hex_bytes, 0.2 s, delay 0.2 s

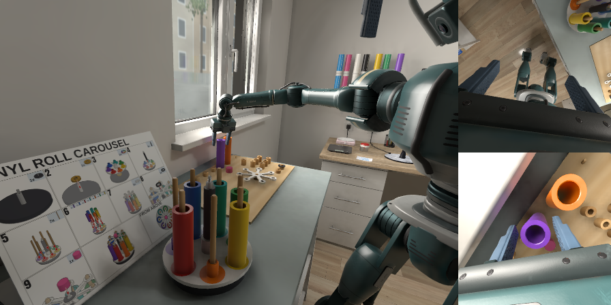R -31 291 1133, -11 95 28, 93 0 38, 58. L 210 -77 311, 0 100 0, -32 0 95, 110. Base. Camera 426, 1 29 96, 100 -4 0

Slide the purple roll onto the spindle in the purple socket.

800800800800800800A69800800800800800800000800800800
